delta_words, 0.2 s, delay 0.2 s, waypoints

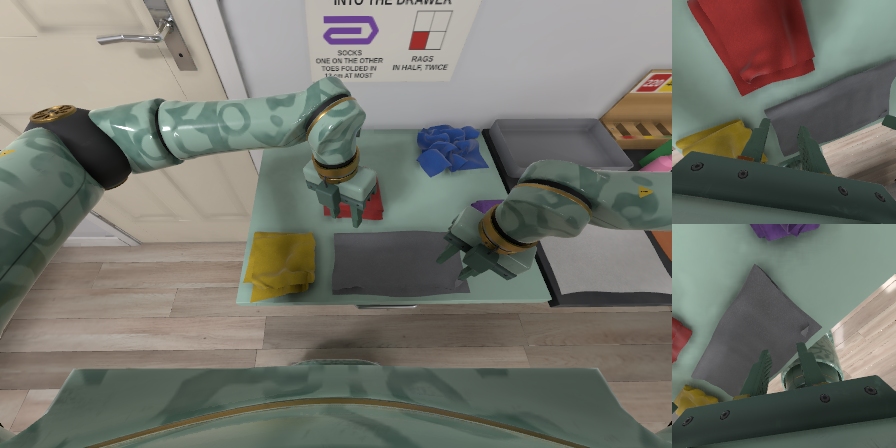R 218 446 167, -14 99 -1, 80 10 -60, 36. L 19 420 258, 14 99 -9, 83 -16 -53, 39. Base. Head 0 60. Camera 1271, 0 87 50, 100 0 0

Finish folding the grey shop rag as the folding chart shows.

R left 30 down 9 near 9 tipaway 1 ccw 12 tipright 3 L right 50 down 11 away 2 tipnear 3 ccw 16 tipleft 6 B500500500 E500504
